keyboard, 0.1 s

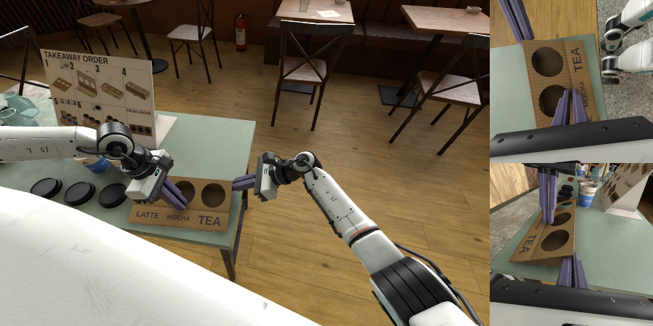R -54 557 345, -82 56 11, 13 0 99, 3. L -186 541 276, 28 96 -5, -15 -1 -99, 8. Base. Head 23 52. Camera 576, 0 78 62, 100 0 0

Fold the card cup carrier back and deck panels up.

R> x3 L> f1 k1 x1
